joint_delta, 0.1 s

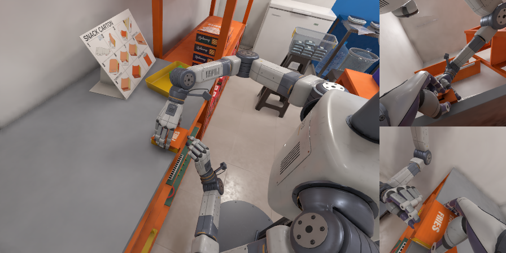R joints 81 32 -84 97 104 -61 -37, 496 -8 33, 0 0 -100, -11 99 0, 96, tips 15 -14 122, 21 103 125, 4 100 126, -13 100 122, -28 96 106. L joints 23 19 -84 92 -117 -84 118, 435 -39 11, 95 -23 20, 19 -5 -98, 13, tips 15 -27 124, 15 -66 126, 6 -44 74, -10 -40 66, -22 -39 60. Torso joints 562. Base. Camera 282 397 579, 24 -65 -72, -88 -45 11

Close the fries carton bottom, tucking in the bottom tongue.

R498500499500499503500490t502520505i500487503m500498500r500496500l500501499 L486511507541543538470498t500498500i500501500m500500500r500500500l500500500 B500500500
